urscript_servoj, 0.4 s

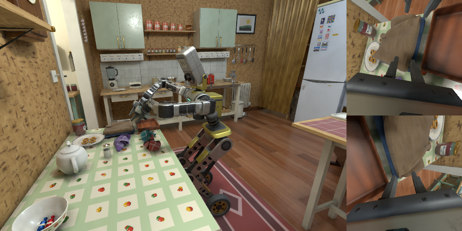R joints 116 45 -119 110 -115 53 -24, 553 -179 849, 65 8 -76, 74 15 65, 39. L joints 94 21 -95 102 51 -62 4, 533 -40 850, 65 -33 -68, -75 -13 -65, 31. Torso joints 238. Base. Camera 450 1182 1268, -17 -94 -31, -98 19 -4
servoj([2.0216, 0.7906, -2.0829, 1.9167, -2.0136, 0.9307, -0.4260]) # right
rq_move(164) # right
servoj([1.6464, 0.3654, -1.6539, 1.7889, 0.8856, -1.0785, 0.0738]) # left
rq_move(184) # left
set_torso([0.238])
set_base([0.000, 0.000, 0.0000])

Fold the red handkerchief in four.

servoj([2.0886, 0.7564, -2.0358, 1.7577, -1.6282, 0.9906, -0.9703]) # right
rq_move(124) # right
servoj([1.7238, 0.3436, -1.5745, 1.6933, 1.1675, -1.2541, 0.0613]) # left
rq_move(175) # left
set_base([0.000, 0.000, -0.0002])
